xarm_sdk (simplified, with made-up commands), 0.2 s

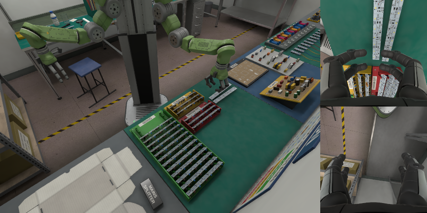R 277 -475 153, 0 0 -100, 67 74 0, 126, tips 18 -74 147, 18 74 147, -18 74 147, -18 -74 147. L 400 459 61, 1 -1 -100, 80 60 0, 28, tips 18 22 131, 18 -22 131, -18 -22 131, -18 22 131. Base. Camera 1126 112 736, -67 1 -74, 6 100 -4
right.set_servo_cartesian([277.3, -474.6, 152.9, -179.9, 0.0, 137.8])
right.set_gripper_position(850)
right.move_thumb(18.4, -73.9, 146.7)
right.move_index(18.4, 73.7, 146.7)
right.move_middle(-18.4, 73.7, 146.7)
right.move_ring(-18.4, -73.7, 146.7)
left.set_servo_cartesian([399.8, 459.0, 60.5, 179.8, 0.5, 126.8])
left.set_gripper_position(191)
left.move_thumb(17.9, 22.1, 130.6)
left.move_index(18.4, -22.2, 130.9)
left.move_middle(-18.4, -21.8, 130.8)
left.move_ring(-18.4, 21.7, 130.8)
base.move(0.0, 0.0, 0.0)

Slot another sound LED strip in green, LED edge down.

right.set_servo_cartesian([277.4, -474.7, 152.9, -180.0, 0.0, 137.8])
right.move_ring(-18.4, -73.6, 146.7)
left.set_servo_cartesian([383.0, 487.0, 52.2, 180.1, 0.1, 126.7])
left.set_gripper_position(188)
left.move_index(18.4, -22.3, 131.0)
left.move_middle(-18.4, -21.6, 130.4)
left.move_ring(-18.4, 21.9, 130.9)
base.move(0.1, 0.1, 0.0)
